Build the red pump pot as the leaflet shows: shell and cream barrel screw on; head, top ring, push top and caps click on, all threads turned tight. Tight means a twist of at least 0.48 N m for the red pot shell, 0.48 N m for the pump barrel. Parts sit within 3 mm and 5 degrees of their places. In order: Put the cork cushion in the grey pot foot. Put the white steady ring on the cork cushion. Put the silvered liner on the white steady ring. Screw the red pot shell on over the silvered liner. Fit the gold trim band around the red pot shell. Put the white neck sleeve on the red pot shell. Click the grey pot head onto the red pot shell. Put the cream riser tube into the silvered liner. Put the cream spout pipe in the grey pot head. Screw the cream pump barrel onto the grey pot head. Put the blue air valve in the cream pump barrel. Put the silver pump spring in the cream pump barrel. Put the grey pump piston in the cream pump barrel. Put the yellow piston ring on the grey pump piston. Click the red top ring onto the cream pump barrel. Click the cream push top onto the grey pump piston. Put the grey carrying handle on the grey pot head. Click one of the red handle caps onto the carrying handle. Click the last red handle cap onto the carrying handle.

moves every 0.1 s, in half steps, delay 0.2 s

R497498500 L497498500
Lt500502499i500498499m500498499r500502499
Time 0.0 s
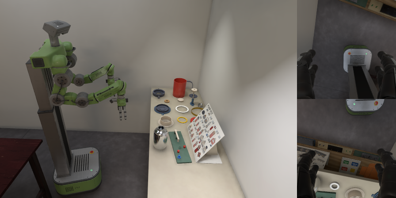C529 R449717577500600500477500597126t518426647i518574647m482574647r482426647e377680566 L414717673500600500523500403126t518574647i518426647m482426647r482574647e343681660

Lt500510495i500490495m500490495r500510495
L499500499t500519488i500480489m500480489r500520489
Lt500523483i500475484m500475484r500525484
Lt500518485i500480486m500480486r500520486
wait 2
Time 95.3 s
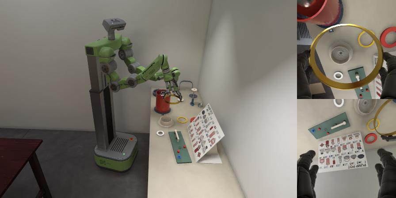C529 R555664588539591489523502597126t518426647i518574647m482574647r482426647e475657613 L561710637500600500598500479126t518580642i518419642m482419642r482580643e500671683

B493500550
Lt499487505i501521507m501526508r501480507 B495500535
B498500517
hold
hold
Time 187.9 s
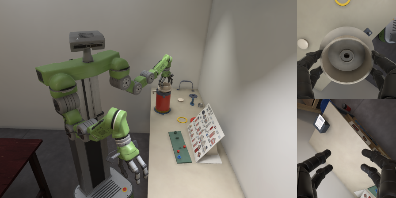C529 R486661380529591472437540566064t519460646i518540646m482540646r482460646e424652440 L545696672500600499424499435095t519556647i518445647m482445647r482556647e498651613

L496498499i501546493m501546494r501454494
Li501546493m501546494r501454494
Lt499468497i501546493m501546493r501454494
Li501546493m501546493r501454494
L494504500i501546493m501546494r501454494
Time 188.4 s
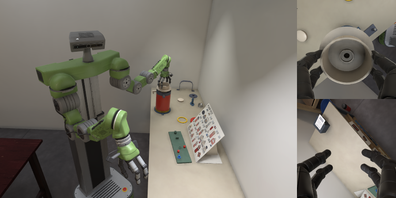C529 R486662380529591472437540566064t519460646i518540646m482540646r482460646e424652440 L544697673500600500427500431095t519556647i518445647m482445647r482556647e498652613

L494512500499500499500i501546493m501546494r502454494
L496518499i502546493m502546494r502454494
L497516497i502546493m502546494r502454494
L497512497i502546493m502546494r502454494
Li502546493m502546494r502454494
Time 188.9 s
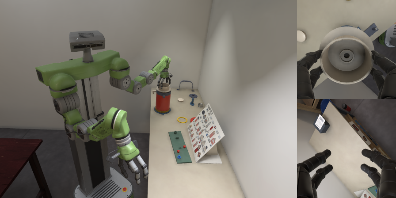C529 R486662380529591472437541566064t519460646i518540646m482540646r482460646e424652440 L543700673500600499427500432094t519556647i518445647m482445647r482556647e498654613

Li502546493m502546494r502454494
Li502547493m502546493r502454494
Lt498469498i502546493m502546493r502454494
L497502500500512500500t498474499i502539496m502538496r502462497
L497504500500532500500t498479500i502533498m502532498r502468499
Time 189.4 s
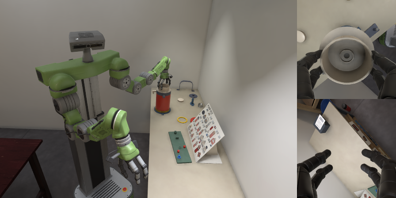C529 R486662380529591472437541566064t519460646i518540646m482540646r482460646e424652441 L543700673500600500427500432094t519556647i518445647m482445647r482556647e498654613

L497504500500560500500t499482500i502528499m502528499r502473500
L497502500500586500500t499484500i502525499m502525499r502476500
L497502500500602500500t499485501i502523500m502522500r502478501
L494502500500610500500t499486501i502521500m502520500r502479501
L494502500500610500500t499487501i502520500m502519500r502480501
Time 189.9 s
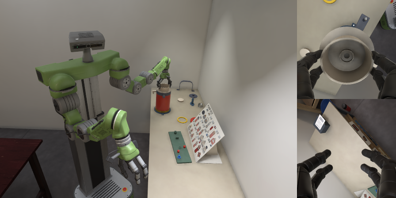C529 R486662380529591472437541566064t519460646i518540646m482540646r482460646e424652441 L543700673500600500402500482096t519557647i518445647m482445647r482557647e498652613

L494502500500608500500i502519501m502518501r502481501
L496502502500608500500t499488501i502519501m502518501r502482501e497492497
L496502502500610500500i502518501m502518501r502482501e499502499
L496502502500608500500i502518501m502518501r502482501
L496502502500608500500i502518501m502518501r502483501
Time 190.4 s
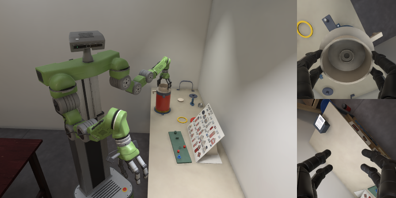C529 R486662380529591472437540566064t519460646i518540646m482540646r482460646e424652441 L543700673500600500431500572096t519557647i518444647m482444647r482556647e497649612

L496500502500608500500t499489501i502518501m502518501r502483501
L496500502500608500500i502518501m502518501r502483501
L496500502500608500500i502518501m502518501r502483501
L497500500500606500500i502518501m502518501r502484501
L497500500501606499500i502518501m502518501r502484501
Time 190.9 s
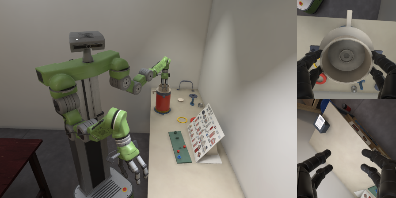C529 R486662380529591472437540566064t519460646i518540646m482540646r482460646e424652441 L543701673500600500521500598096t518556647i518444647m482444647r482556647e497645612

L496500502501608499500i502518501m502518501r502484501
L496500502500610500500i502518501m502518501r502484501
L497500500500608500500i502518501m502518501r502484501
L497500500500606500500i502518501m502518501r502483501
L497500500500608500500i502518501m502518501r502484501
